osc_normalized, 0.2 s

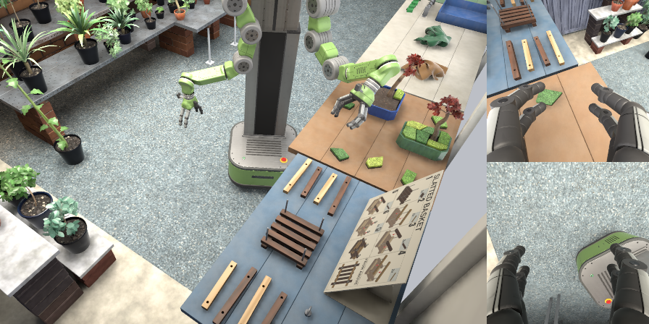R 119 -439 543, 0 0 -100, -86 51 0, 126, tips 18 -74 147, 18 74 147, -18 74 147, -18 -74 147. L 566 277 958, 41 -56 -72, -81 -59 0, 71, tips 18 43 147, 18 -43 146, -18 -44 146, -18 43 146. Base. Camera 1656 -91 1854, -68 -2 -73, -5 100 2

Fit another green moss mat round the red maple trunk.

[0.000, 0.000, 0.000, 0.000, 0.000, 0.000, -1.00, 0.000, 0.000, 0.000, 0.000, 0.000, 0.000, 0.000, 0.000, 0.000, 0.000, 0.000, 0.000, 0.214, -0.020, -0.162, 0.011, 0.009, -0.252, -0.13, 0.000, 0.000, 0.000, 0.000, 0.000, 0.000, 0.000, 0.000, 0.000, 0.000, 0.000, 0.000, 0.000, 0.000, 0.000]
